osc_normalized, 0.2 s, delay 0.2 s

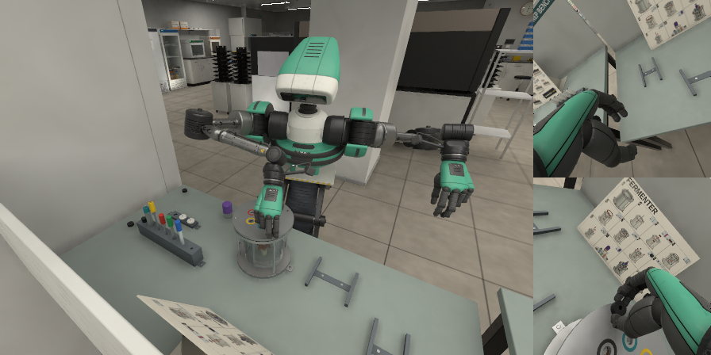R 513 -12 201, 1 0 -100, 100 8 1, 17, tips 15 30 124, 23 62 125, 6 62 125, -10 40 65, -21 39 58. L 340 441 263, 0 -1 -100, -100 -1 0, 46, tips 15 -16 124, 24 -77 125, 6 -77 125, -10 -40 66, -22 -39 60. Base. Camera 1032 128 703, -82 -26 -51, -29 96 -1

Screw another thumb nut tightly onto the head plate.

[0.006, -0.003, -0.003, 0.000, 0.001, -0.116, 0.98, 0.001, 0.019, -0.008, -0.002, -0.014, -0.002, 0.004, -0.012, -0.002, 0.000, 0.000, -0.008, 0.004, 0.007, -0.008, 0.000, 0.000, 0.000, 0.000, 0.000, 0.000, 0.05, 0.000, 0.000, 0.000, 0.000, 0.000, 0.000, 0.000, 0.000, 0.000, 0.000, 0.000, 0.000, 0.000, 0.000, 0.000, 0.000, 0.000, 0.000]
